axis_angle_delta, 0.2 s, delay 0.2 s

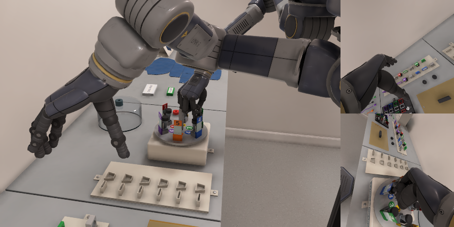R 385 -203 150, 1 1 -100, 50 87 1, 0, tips 21 44 80, 18 43 123, 7 44 74, -10 40 67, -23 38 60. L 497 344 359, 0 0 -100, -100 0 0, 96, tips 15 12 123, 21 -106 124, 4 -106 125, -13 -107 122, -28 -104 102. Base. Camera 302 710 612, 16 -88 -44, -98 -18 1

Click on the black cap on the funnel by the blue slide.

right position: -0.3 -0.3 -0.4; rotation: -0.54 0.81 0.24 0.6; thumb: 0.1 0.1 0.1; index: -0.2 0.9 0.3; middle: 0.0 0.0 0.0; ring: 0.0 0.0 0.0; little: 0.0 0.0 0.1
left position: 0.1 -0.1 0.0
